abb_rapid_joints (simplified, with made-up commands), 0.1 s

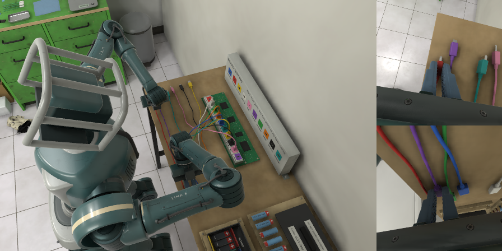R joints 95 3 -119 108 -86 95 12, 317 -88 20, 0 -57 -82, 100 0 0, 12. L joints 92 66 -122 134 -122 101 -17, 295 370 19, 0 57 -82, 100 0 0, 10. Torso joints 341. Base. Camera 155 -513 1112, 19 53 -82, 94 -33 0
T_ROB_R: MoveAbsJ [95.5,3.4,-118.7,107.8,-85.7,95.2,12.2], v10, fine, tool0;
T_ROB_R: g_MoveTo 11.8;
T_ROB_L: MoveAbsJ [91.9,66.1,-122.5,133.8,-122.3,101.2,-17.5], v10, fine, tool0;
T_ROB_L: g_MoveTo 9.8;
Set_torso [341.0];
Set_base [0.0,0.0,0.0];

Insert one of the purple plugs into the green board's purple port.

T_ROB_R: MoveAbsJ [98.6,9.5,-116.7,113.8,-85.7,93.9,11.6], v300, fine, tool0;
T_ROB_R: g_MoveTo 0.0;
T_ROB_L: MoveAbsJ [96.3,74.3,-120.7,135.1,-120.3,100.1,-25.7], v400, fine, tool0;
T_ROB_L: g_MoveTo 0.0;
Set_base [-0.1,0.2,0.0];
